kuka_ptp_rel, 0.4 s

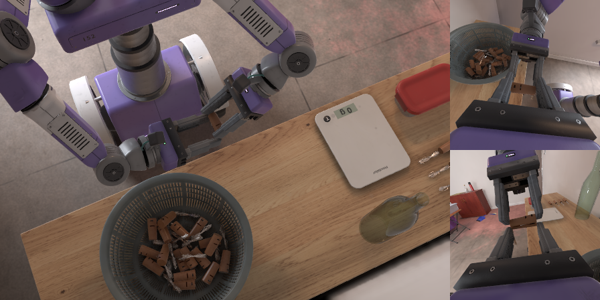R joints 10 61 9 85 62 63 39, 524 44 191, 0 99 -17, 100 0 2, 49. L joints -33 62 -66 89 83 91 41, 524 57 228, 3 -78 -62, -100 -2 -3, 50. Torso joints 256. Camera 893 -97 1168, -30 15 -94, 41 91 1

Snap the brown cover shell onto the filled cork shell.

R: GRIP(39.7)
L: PTP_REL {A1 0.15, A2 0.24, A3 0.28, A4 0.05, A5 0.16, A6 -0.24, A7 -0.24}
L: GRIP(39.5)
